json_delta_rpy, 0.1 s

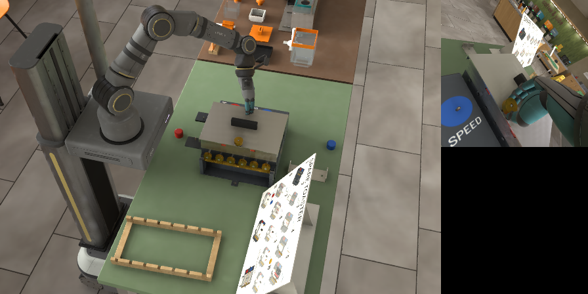R 452 196 167, 0 0 -100, 29 -96 0, 18, tips 5 24 103, 18 55 105, 4 55 105. Base. Camera 730 -1027 1458, -19 61 -77, 96 27 -3

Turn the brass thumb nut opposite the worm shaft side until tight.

{"arm": {"position": {"x": -0.6, "y": -0.2, "z": 0.3}, "grip": 0.02}}
